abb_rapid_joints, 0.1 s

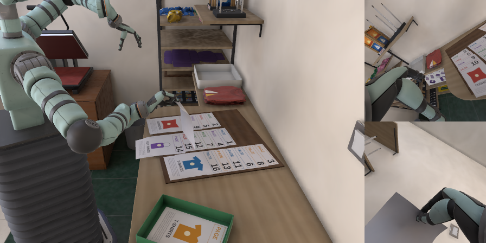R joints 11 75 -40 128 100 93 -86, 459 -378 257, 92 -20 -34, 27 -31 91, 0, tips 12 31 106, 14 42 105, 5 37 58. L joints 115 49 -86 109 107 -92 114, 466 38 365, 0 0 -100, -100 0 0, 81, tips 13 10 103, 18 -89 104, 3 -90 105. Torso joints 344. Base. Camera -56 -1208 722, 47 73 -49, 84 -54 0
T_ROB_R: MoveAbsJ [10.9,74.7,-40.3,128.1,99.8,93.4,-86.0], vmax, fine, tool0;
T_ROB_R: g_MoveTo 0.0;
T_ROB_R: Set_thumb [12.3,31.2,105.6];
T_ROB_R: Set_index [14.3,42.3,105.2];
T_ROB_R: Set_middle [5.4,36.8,58.2];
T_ROB_L: MoveAbsJ [114.8,49.5,-86.0,108.9,106.5,-92.0,114.3], vmax, fine, tool0;
T_ROB_L: g_MoveTo 80.6;
T_ROB_L: Set_thumb [12.7,10.3,103.3];
T_ROB_L: Set_index [17.8,-89.0,104.3];
T_ROB_L: Set_middle [3.4,-89.5,105.2];
Set_torso [344.2];
Set_base [0.0,0.0,0.0];

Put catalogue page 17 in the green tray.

T_ROB_R: MoveAbsJ [3.4,85.6,-38.1,127.3,99.4,96.2,-75.5], vmax, fine, tool0;
T_ROB_R: g_MoveTo 0.2;
T_ROB_R: Set_thumb [13.2,40.3,102.9];
T_ROB_R: Set_index [14.2,38.1,103.8];
T_ROB_R: Set_middle [5.3,36.8,58.1];
T_ROB_L: MoveAbsJ [114.6,49.5,-86.1,108.9,106.4,-92.0,114.3], vmax, fine, tool0;
Set_base [-0.1,0.0,0.0];
